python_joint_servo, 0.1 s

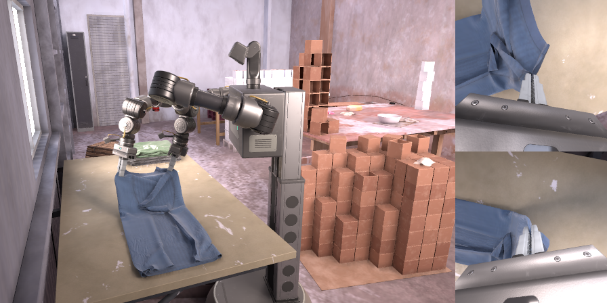R joints 98 -6 -104 61 -65 5 -59, 638 60 963, 23 20 -95, 63 -77 0, 4. L joints 110 -1 -110 126 -69 -14 19, 425 20 964, 33 -9 -94, -28 -96 0, 3. Torso joints 737. Base. Camera 401 1550 1467, -14 -95 -27, -99 15 0
right.servo_j([1.706, -0.106, -1.820, 1.072, -1.128, 0.092, -1.029])
right.gripper.move(0.004)
left.servo_j([1.916, -0.009, -1.913, 2.204, -1.209, -0.247, 0.330])
left.gripper.move(0.003)
torso.move(0.737)
base.move(0.000, 0.000, 0.000)

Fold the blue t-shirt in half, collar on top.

right.servo_j([1.733, -0.140, -1.802, 1.060, -1.144, 0.098, -1.004])
right.gripper.move(0.001)
left.servo_j([1.958, 0.042, -1.890, 2.266, -1.217, -0.213, 0.343])
left.gripper.move(0.000)
